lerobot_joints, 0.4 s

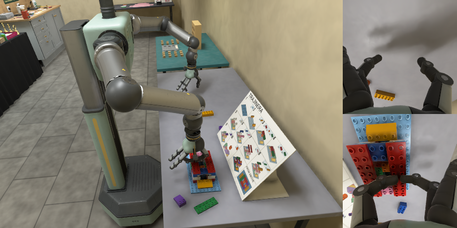R joints 90 80 -119 113 -62 -11 -60, 379 -438 820, 2 0 -100, -100 -1 -2, 3, tips 0 -12 125, 23 100 131, 0 8 126, -23 102 129. L joints 77 49 -99 103 -74 -13 -13, 475 261 820, 0 1 -100, 92 40 1, 76, tips 0 48 145, 23 -102 129, 0 -46 146, -23 -101 131. Torso joints 760. Base. Camera 273 -1119 1558, 3 82 -57, 100 -7 -6
{"right_j1.pos": 89.8, "right_j2.pos": 79.6, "right_j3.pos": -118.5, "right_j4.pos": 112.5, "right_j5.pos": -62.2, "right_j6.pos": -11.2, "right_j7.pos": -60.3, "right_grip.pos": 2, "right_thumb_x.pos": 0.0, "right_thumb_y.pos": -12.3, "right_thumb_z.pos": 125.1, "right_index_x.pos": 23.0, "right_index_y.pos": 100.3, "right_index_z.pos": 131.3, "right_middle_x.pos": 0.0, "right_middle_y.pos": 8.0, "right_middle_z.pos": 126.3, "right_ring_x.pos": -23.0, "right_ring_y.pos": 102.5, "right_ring_z.pos": 129.3, "left_j1.pos": 77.3, "left_j2.pos": 48.6, "left_j3.pos": -99.3, "left_j4.pos": 103.2, "left_j5.pos": -73.7, "left_j6.pos": -12.9, "left_j7.pos": -13.1, "left_grip.pos": 60, "left_thumb_x.pos": 0.0, "left_thumb_y.pos": 47.6, "left_thumb_z.pos": 144.5, "left_index_x.pos": 23.0, "left_index_y.pos": -102.3, "left_index_z.pos": 129.2, "left_middle_x.pos": 0.0, "left_middle_y.pos": -46.3, "left_middle_z.pos": 146.2, "left_ring_x.pos": -23.0, "left_ring_y.pos": -100.5, "left_ring_z.pos": 131.1, "t1.pos": 760.1, "forward.pos": 0.0, "left.pos": 0.0, "turn_left.pos": 0.0}

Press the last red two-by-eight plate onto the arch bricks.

{"right_j1.pos": 90.7, "right_j2.pos": 79.7, "right_j3.pos": -117.5, "right_j4.pos": 113.0, "right_j5.pos": -64.7, "right_j6.pos": -10.1, "right_j7.pos": -59.6, "right_grip.pos": 19, "right_thumb_x.pos": 0.0, "right_thumb_y.pos": -20.7, "right_thumb_z.pos": 133.0, "right_index_x.pos": 23.0, "right_index_y.pos": 103.3, "right_index_z.pos": 128.3, "right_middle_x.pos": 0.0, "right_middle_y.pos": 22.3, "right_middle_z.pos": 134.5, "right_ring_x.pos": -23.0, "right_ring_y.pos": 102.4, "right_ring_z.pos": 129.5, "left_j1.pos": 77.4, "left_j2.pos": 48.6, "left_j3.pos": -99.2, "left_j4.pos": 103.4, "left_j5.pos": -73.9, "left_j6.pos": -12.8, "left_j7.pos": -13.0, "left_grip.pos": 60, "left_thumb_x.pos": 0.0, "left_thumb_y.pos": 47.8, "left_thumb_z.pos": 144.5, "left_index_x.pos": 23.0, "left_index_y.pos": -101.8, "left_index_z.pos": 129.8, "left_middle_x.pos": 0.0, "left_middle_y.pos": -46.7, "left_middle_z.pos": 146.2, "left_ring_x.pos": -23.0, "left_ring_y.pos": -103.6, "left_ring_z.pos": 128.0, "t1.pos": 759.0, "forward.pos": 0.0, "left.pos": -0.2, "turn_left.pos": 0.0}
